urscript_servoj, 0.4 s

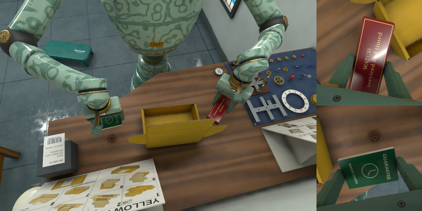R joints 64 42 -72 102 105 -112 84, 450 -211 135, 1 -1 -100, 14 -99 1, 88. L joints 38 45 -41 114 91 -111 41, 441 220 141, 20 -17 -96, -68 -74 -2, 51. Torso joints 431. Base. Camera 709 -74 757, -43 7 -90, 12 99 2
servoj([1.1121, 0.7374, -1.2533, 1.7736, 1.8245, -1.9621, 1.4726]) # right
rq_move(52) # right
servoj([0.6557, 0.7780, -0.7229, 1.9891, 1.5798, -1.9303, 0.7135]) # left
rq_move(138) # left
set_torso([0.431])
set_base([0.000, 0.000, 0.0000])

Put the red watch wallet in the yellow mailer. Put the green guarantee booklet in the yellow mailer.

servoj([1.1184, 0.7301, -1.2731, 1.7864, 1.8269, -1.9499, 1.6192]) # right
rq_move(75) # right
servoj([0.7341, 0.5312, -0.8469, 1.8872, 1.6535, -2.0232, 0.3118]) # left
rq_move(160) # left
set_base([0.000, 0.000, -0.0003])
